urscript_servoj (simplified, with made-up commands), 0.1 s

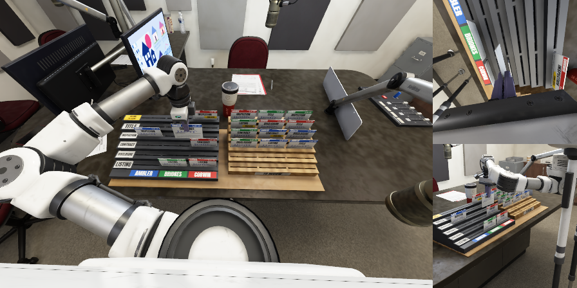R joints -78 98 77 117 77 97 49, 643 132 220, 1 0 -100, 100 1 1, 1. Torso joints 609. Base. Head 2 52. Camera 245 2 633, 61 2 -79, 3 -100 0
servoj([-1.3564, 1.7121, 1.3496, 2.0378, 1.3439, 1.6937, 0.8531])
rq_move(252)
set_torso([0.609])
set_base([0.000, 0.000, 0.0000])
set_head([0.0295, 0.9142])

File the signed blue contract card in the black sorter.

servoj([-1.4339, 1.6962, 1.3574, 1.9520, 1.3765, 1.7144, 1.0185])
rq_move(255)
